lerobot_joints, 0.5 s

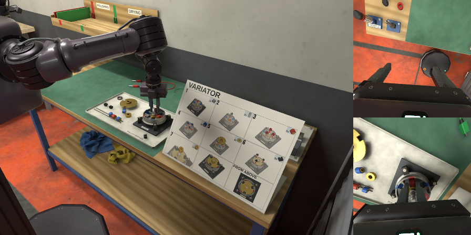R joints 106 44 -125 92 -65 10 -67, 511 -271 69, 0 -1 -100, 40 -92 0, 17. L joints 8 129 -9 114 -74 36 113, 360 453 280, 0 0 -100, 0 -100 0, 110. Torso joints 717. Base. Camera -254 -843 661, 71 43 -56, 52 -86 0
{"right_j1.pos": 105.5, "right_j2.pos": 44.1, "right_j3.pos": -125.3, "right_j4.pos": 92.3, "right_j5.pos": -65.4, "right_j6.pos": 9.9, "right_j7.pos": -66.8, "right_grip.pos": 15, "left_j1.pos": 8.3, "left_j2.pos": 129.1, "left_j3.pos": -9.0, "left_j4.pos": 113.6, "left_j5.pos": -73.6, "left_j6.pos": 35.5, "left_j7.pos": 112.8, "left_grip.pos": 100, "t1.pos": 717.3, "forward.pos": 0.0, "left.pos": 0.0, "turn_left.pos": 0.0}

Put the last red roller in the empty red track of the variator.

{"right_j1.pos": 109.5, "right_j2.pos": 44.5, "right_j3.pos": -121.4, "right_j4.pos": 97.6, "right_j5.pos": -71.0, "right_j6.pos": 11.1, "right_j7.pos": -59.0, "right_grip.pos": 20, "left_j1.pos": 8.2, "left_j2.pos": 129.1, "left_j3.pos": -9.0, "left_j4.pos": 113.5, "left_j5.pos": -73.6, "left_j6.pos": 35.6, "left_j7.pos": 112.7, "left_grip.pos": 100, "t1.pos": 717.2, "forward.pos": 0.0, "left.pos": 0.1, "turn_left.pos": 0.0}
